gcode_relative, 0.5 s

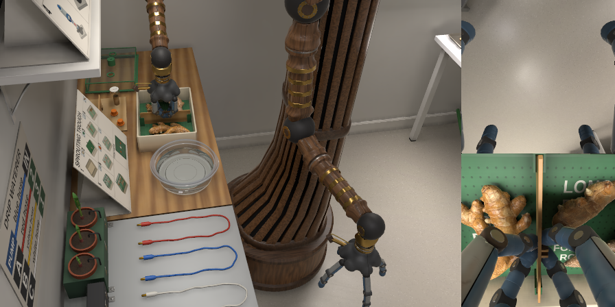R 486 -142 858, 0 -5 -100, -75 -67 3, 7, tips 0 -11 175, 16 -2 178, -2 16 178, -9 -1 174. L -43 679 715, 0 0 -100, 0 -100 0, 195, tips 0 110 179, 110 0 179, 0 -110 179, -110 0 179. Base. Camera 586 1460 2138, -17 -71 -69, -98 21 2

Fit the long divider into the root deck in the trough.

T1 G91 G1 X0.5 Y0.0 Z-4.2 A0.0 B0.0 C0.0 S0.0
T1 M100 (index) 0.5 -2.0 1.5
T1 M100 (middle) -2.0 0.5 1.0
T1 M100 (ring) -1.4 -0.2 1.5
